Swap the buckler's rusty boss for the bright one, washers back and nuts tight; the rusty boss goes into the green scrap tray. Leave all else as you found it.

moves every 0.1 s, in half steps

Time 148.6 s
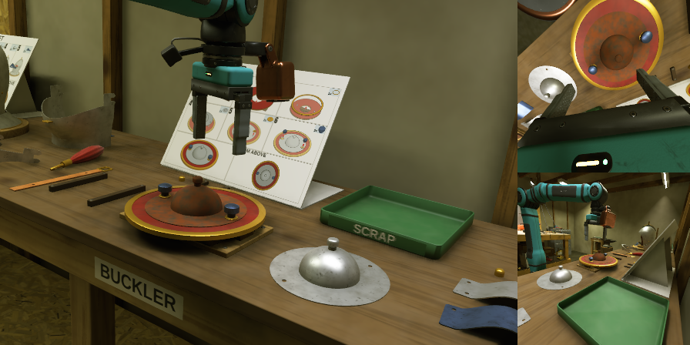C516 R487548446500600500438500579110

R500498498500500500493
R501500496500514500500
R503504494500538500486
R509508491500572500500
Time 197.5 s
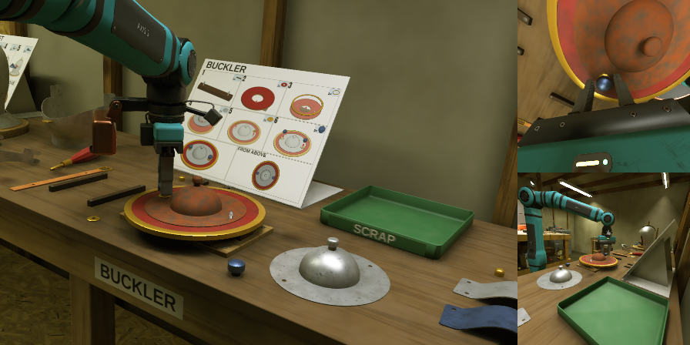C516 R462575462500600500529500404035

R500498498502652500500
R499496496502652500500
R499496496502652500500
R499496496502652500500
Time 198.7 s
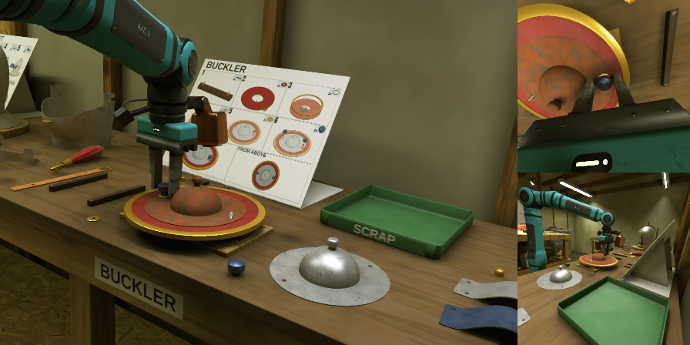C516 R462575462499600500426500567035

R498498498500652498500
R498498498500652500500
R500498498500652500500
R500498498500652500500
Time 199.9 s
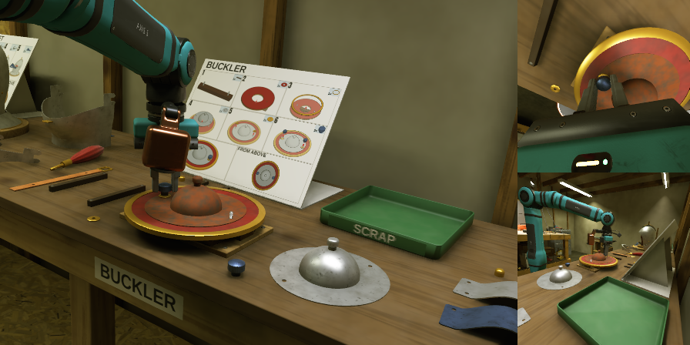C516 R462575462500600500597500525023

R499498496500454500500
R499498496500408500500
R500498498500370500500
R500498498500356500500
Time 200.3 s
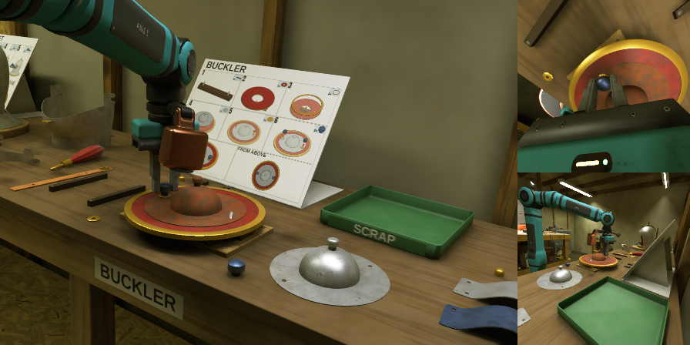C516 R462575462500600500581500559023

R500498498500350500500
R500498498500348500500
R500498498500348500500
R500498498500348500500
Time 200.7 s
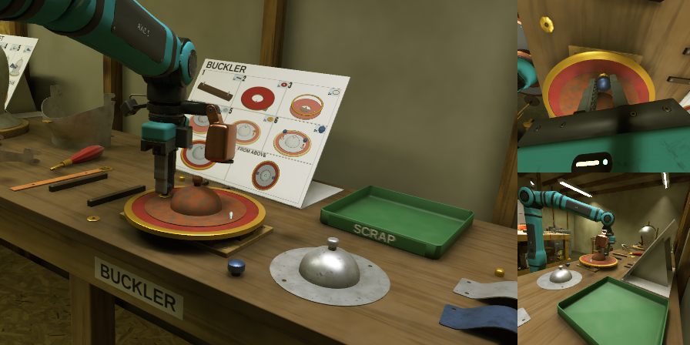C516 R462575462499600500512500599023

R500498498502348500500
R500498498502346500500
R500498498502346500500
R500498498502346500500
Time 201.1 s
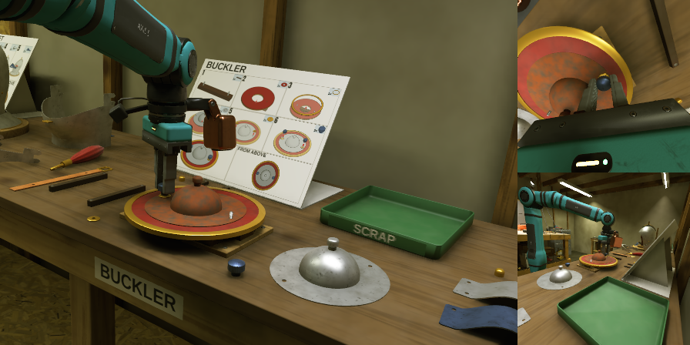C516 R462575462499600500434500575023

R500498498502348500500
R500498498502348500500
R500498498500348500500
R500498498500348500500
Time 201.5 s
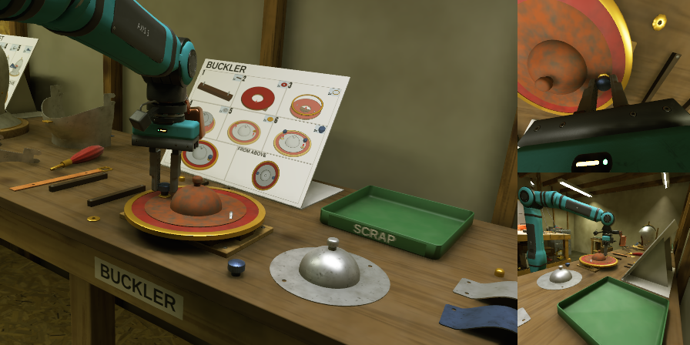C516 R462575462500600500400500502023

R500498498500348500500
R500498498502348500500
R500498498502346500500
R500498498500346500500
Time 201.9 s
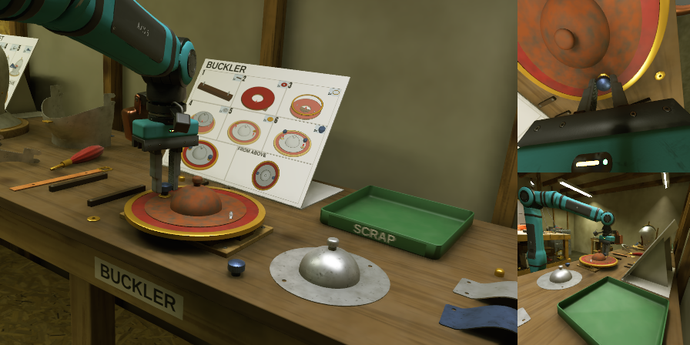C516 R462575462500600500432500427023

R500498498500346500500
R500498498500348500500
R500498498500348500500
R500500498500348500500
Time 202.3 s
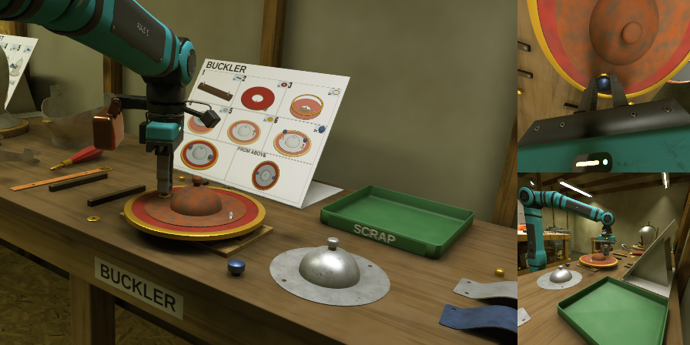C516 R462575462500600500509500400023

R500500498500348500500
R500500498500356500500
R500500498500394500500
R500500498500438500500
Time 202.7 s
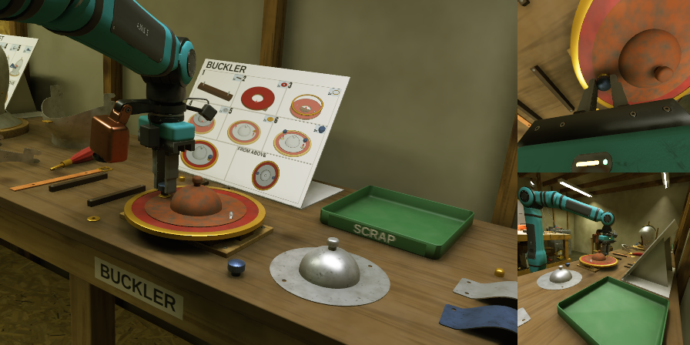C516 R462575462500600500576500435023

hold
hold
hold
hold
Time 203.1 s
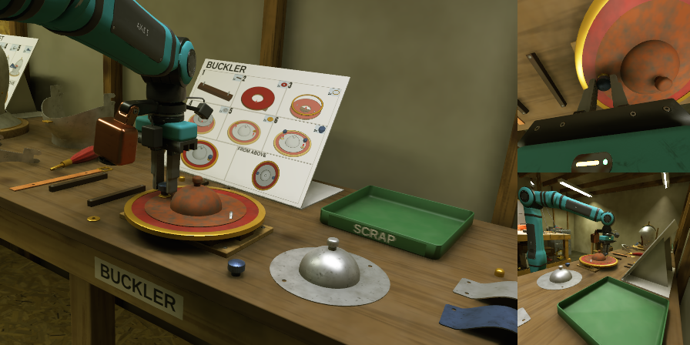C516 R462575462500600500583500444023

R499500496500502500512
R499500496500510500500
R499500496500550500500
R500498498500594500500
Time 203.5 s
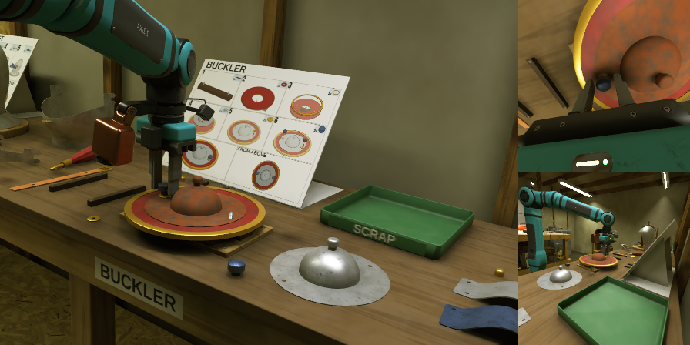C516 R462575462500600500576499434035

R500496498500628500500
R500496498502644500500
R500496498502650500500
R499496496502652500500
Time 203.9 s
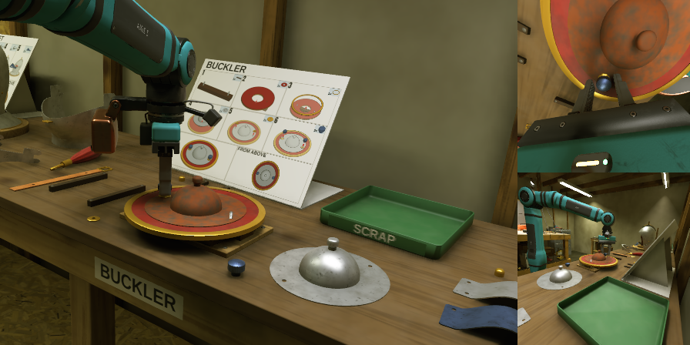C516 R462575462500600500508500400035

R499498496502652502500
R500498498502652502500
R500498498500650500500
R500498498500650500500
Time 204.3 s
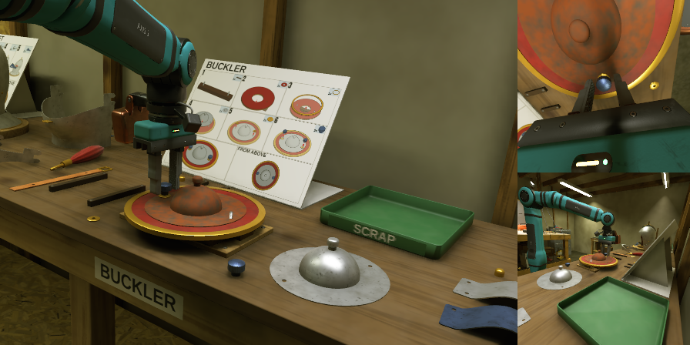C516 R462575462500600500432500427035

R500498498500652500500
R499496496502652500500
R499496496502652500500
R499496496500652500500
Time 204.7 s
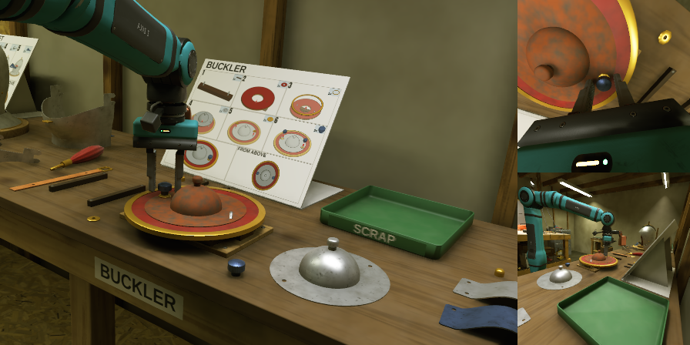C516 R462575462500600500400500501035

R500498498500652500500
R500498498500652500500
R500498498500650498500
R500498498500650498500
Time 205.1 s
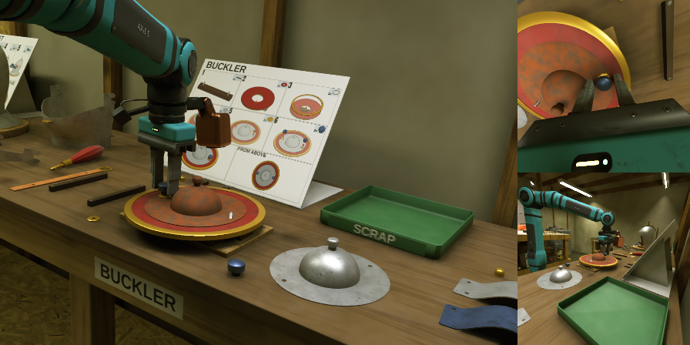C516 R462575462500600500433500574035

R500498498500652500500
R500498498500652500500
R500496498500652500500
R500496498500652500500
